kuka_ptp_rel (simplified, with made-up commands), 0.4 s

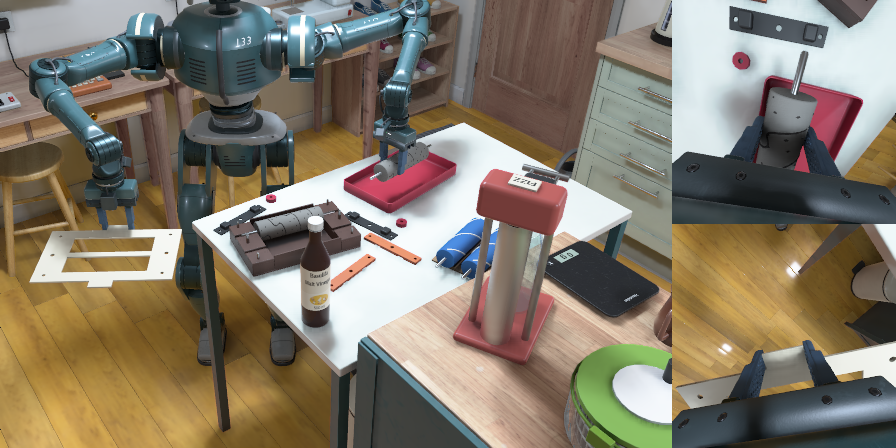R joints 95 35 -107 79 -83 77 -141, 546 -210 109, 1 0 -100, -5 100 0, 49. L joints 47 112 -66 126 -87 68 -27, 257 460 117, 1 0 -100, -70 -72 -1, 50. Torso joints 406. Base. Camera 1941 279 1099, -82 2 -57, 1 100 2

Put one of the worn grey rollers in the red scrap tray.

R: GRIP(39.1)
L: PTP_REL {A1 -0.99, A2 3.88, A3 -6.04, A4 -1.05, A5 -0.35, A6 -6.49, A7 -5.30}
L: GRIP(42.8)
